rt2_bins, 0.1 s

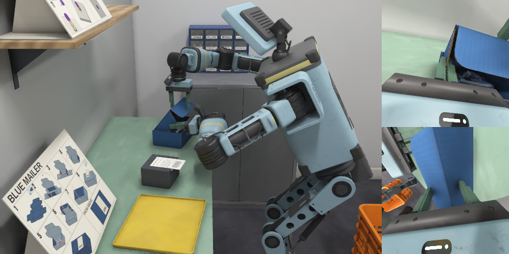R 551 -9 160, -4 -1 -100, 100 -8 -4, 65. L 557 97 100, 98 -5 -18, -4 -100 3, 2. Base. Camera 85 1665 751, 22 -90 -37, -97 -24 0

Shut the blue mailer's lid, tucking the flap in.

0 128 128 129 129 138 128 105 128 128 128 128 127 129 208 128 128 128
